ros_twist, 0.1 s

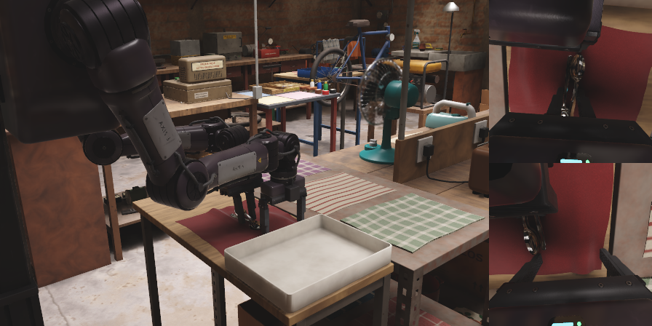R 535 -82 13, 0 0 -100, 100 -1 0, 108. L 483 5 18, 3 -18 -98, -100 1 -3, 25. Base. Camera -176 -902 526, 56 77 -30, 80 -59 -3

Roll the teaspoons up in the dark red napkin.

right_twist: {linear: {x: 0.000, y: 0.000, z: 0.000}, angular: {x: 0.00, y: 0.00, z: 0.00}}
right_gripper: {position: 0.108}
left_twist: {linear: {x: -0.038, y: -0.004, z: -0.005}, angular: {x: 0.00, y: 0.00, z: 0.00}}
left_gripper: {position: 0.025}
cmd_vel: {linear: {x: 0.000, y: 0.000}, angular: {z: 0.00}}
